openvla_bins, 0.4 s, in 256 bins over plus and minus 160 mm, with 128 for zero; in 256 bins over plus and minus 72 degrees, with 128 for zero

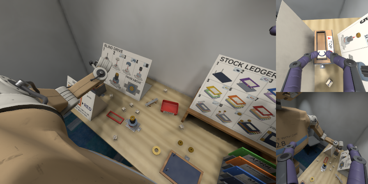R 241 -45 172, -97 1 22, 11 -86 50, 126, tips 0 -74 146, 0 74 147. L -291 -82 821, -49 24 84, 60 -60 53, 16, tips 0 17 145, 0 -16 146. Base. Head 37 48. Camera 696, 0 -66 -75

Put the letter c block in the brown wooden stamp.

128 128 128 128 128 128 255 128 128 128 128 128 128 127 129 129 128 128 128 4 128 128 128 128 128 128 128 128 128 128 128
